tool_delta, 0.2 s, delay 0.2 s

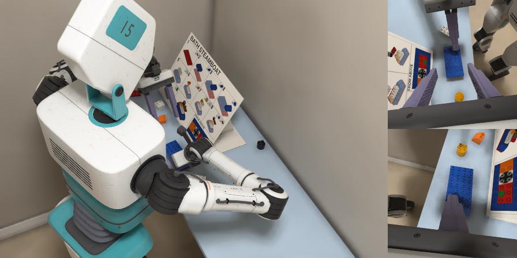R -25 1383 1103, -30 82 49, 85 -1 52, 0. L -71 1278 1210, 29 83 -48, -86 0 -52, 69. Base. Camera 1433, 2 74 67, 100 -2 0

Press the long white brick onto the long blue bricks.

R480499517501495502500 L499499500500500500500 B500500500
